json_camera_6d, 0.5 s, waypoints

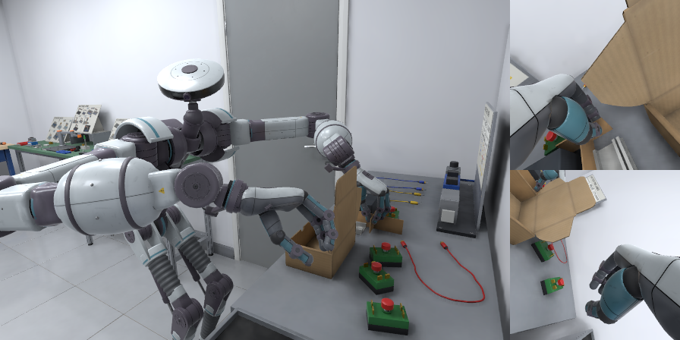R 114 151 594, 57 79 -21, 81 -50 30, 24, tips 22 36 153, 30 80 154, 6 81 155. L 393 160 1042, 9 97 22, -82 -5 57, 0, tips 21 -50 153, 29 -68 154, 6 -68 154. Base. Camera 1403, -5 -96 -26
{"right": {"position": [0.114, 0.151, 0.594], "rotation": [-0.131, 0.347, 0.928, 0.809, -0.504, 0.303], "gripper": 0.024, "thumb": [0.022, 0.036, 0.153], "index": [0.030, 0.080, 0.154], "middle": [0.006, 0.081, 0.155]}, "left": {"position": [0.393, 0.160, 1.042], "rotation": [-0.562, 0.234, -0.794, -0.822, -0.052, 0.567], "gripper": 0.000, "thumb": [0.021, -0.050, 0.153], "index": [0.029, -0.068, 0.154], "middle": [0.006, -0.068, 0.154]}, "base": [0.000, 0.000, 0.000]}

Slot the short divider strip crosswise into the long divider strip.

{"right": {"position": [0.114, 0.151, 0.594], "rotation": [-0.131, 0.347, 0.929, 0.809, -0.504, 0.303], "gripper": 0.024, "thumb": [0.021, 0.036, 0.154], "index": [0.030, 0.081, 0.154], "middle": [0.006, 0.081, 0.154]}, "left": {"position": [0.392, 0.164, 1.044], "rotation": [-0.562, 0.234, -0.794, -0.822, -0.051, 0.567], "gripper": 0.000, "thumb": [0.024, -0.077, 0.141], "index": [0.029, -0.051, 0.147], "middle": [0.006, -0.059, 0.149]}, "base": [0.000, 0.000, 0.000]}
